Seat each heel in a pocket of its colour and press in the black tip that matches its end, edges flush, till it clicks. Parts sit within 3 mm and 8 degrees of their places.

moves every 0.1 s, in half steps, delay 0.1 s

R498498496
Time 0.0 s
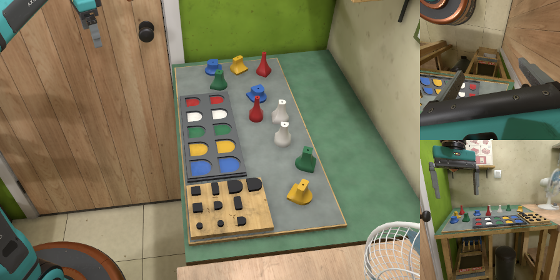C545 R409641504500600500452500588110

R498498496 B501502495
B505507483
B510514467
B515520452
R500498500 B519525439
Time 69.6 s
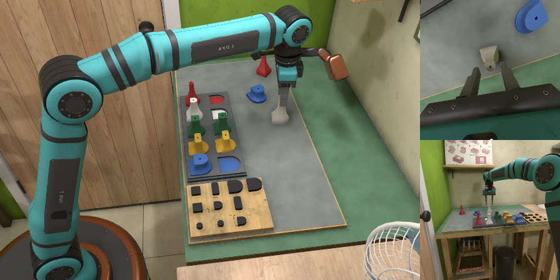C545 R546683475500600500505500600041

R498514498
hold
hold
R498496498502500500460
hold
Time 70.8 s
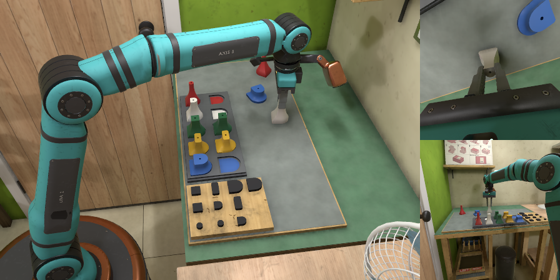C545 R544683475500600500504500600020

R413454507500492500500
R389468510500490500500
R383480509500488500500
R381490509500488500500
R381496509500488500500
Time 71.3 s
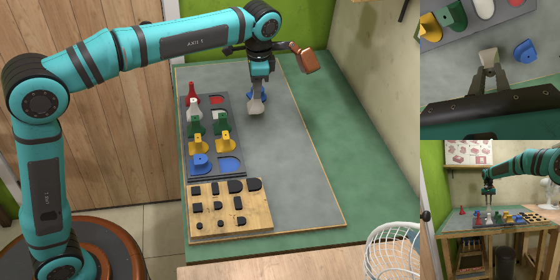C545 R522677478501600500496500600020

R383502509500490502500
R393508508500490502500
R417516507
R448522503502496500500
R474516501502498500500
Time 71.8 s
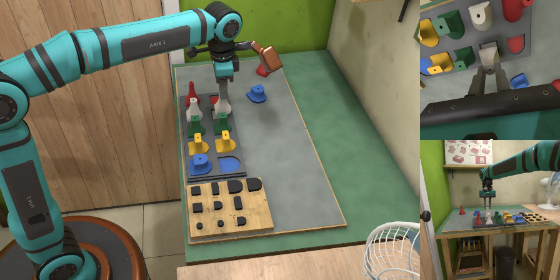C545 R501679480500600500490500599020

hold
R496498498
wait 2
R500498498
hold
R500504498
R500508498
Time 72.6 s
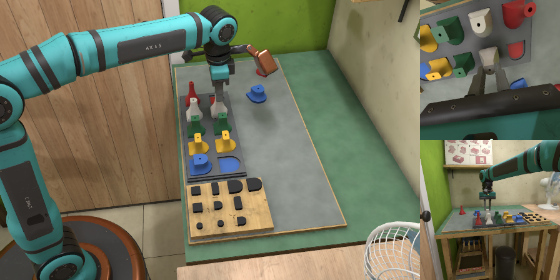C545 R500681480500600500489500599020

R498508498
hold
hold
hold
R498498500500500500520
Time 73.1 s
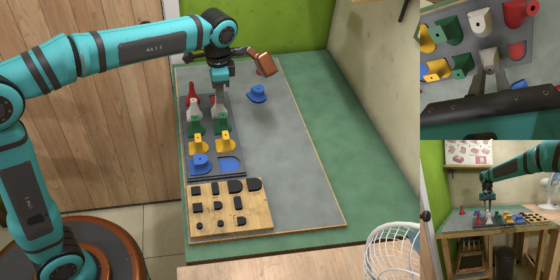C545 R500683480500600500489500599020

hold
hold
hold
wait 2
R502476500
R508456508500498500500
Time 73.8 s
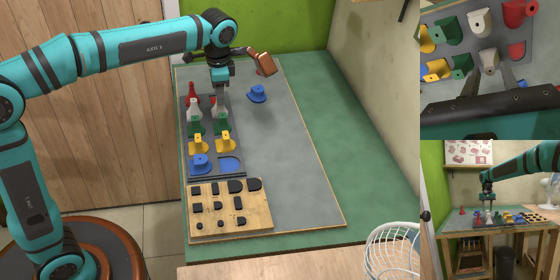C545 R500682480500600500489500599040

R524448533500494500500
R543456563500490500495
R559470587500488500500
R565478598500486500500
R566484600500486500500
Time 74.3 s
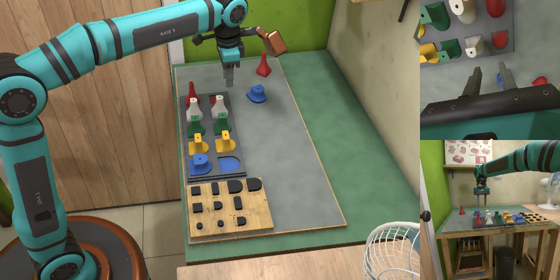C545 R510673494500600500482500598035

R566486600500484500500
R568488600502484500500
R568490600502486500500
R568494602502486500500
R566498602500486498500
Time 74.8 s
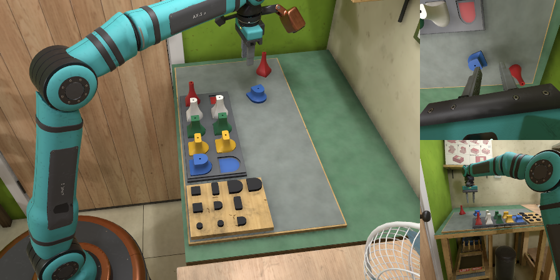C545 R526671517500600500471500596035

R567504598500486498500
R561510590500486500500
R546520569502490500500
R530526544502494500500
R511518517
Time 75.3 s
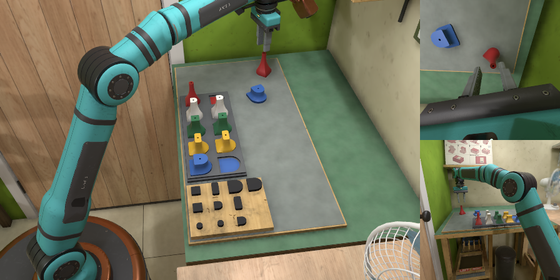C545 R538675536500600500462500592035

R504506504
hold
hold
hold
R496496496500494500500
R496500494500490500500
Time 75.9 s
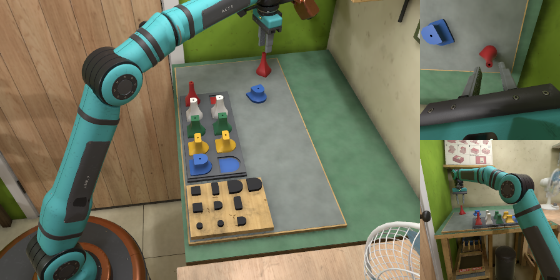C545 R539676537500600500461500592035

R496514494500490500500
R496530496
R498534498
R498528498
R498514498
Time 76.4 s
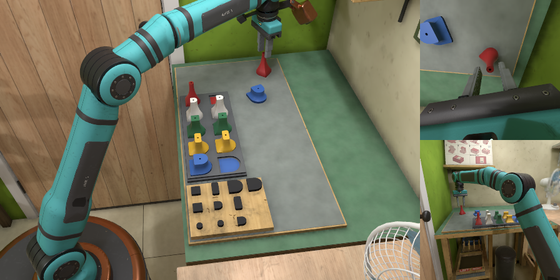C545 R539681536500600500457500590035

hold
hold
R498496498500500500465
hold
hold
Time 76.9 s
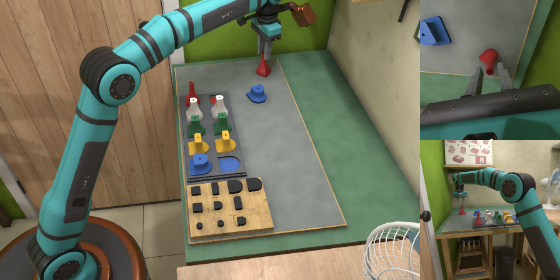C545 R539683536500600500457500590014

hold
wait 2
R492472494500508498500
R485452485500522498500
R470440472502546498500
R458450460502568500500
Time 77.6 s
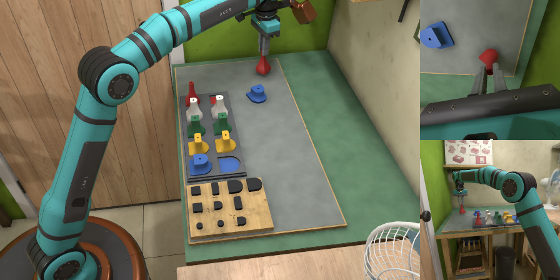C545 R537678535501600500465500594014

R451466451500582502500
R447476447500586502500
R447486447498588500500
R445492447498590500500
R445494449498590500500
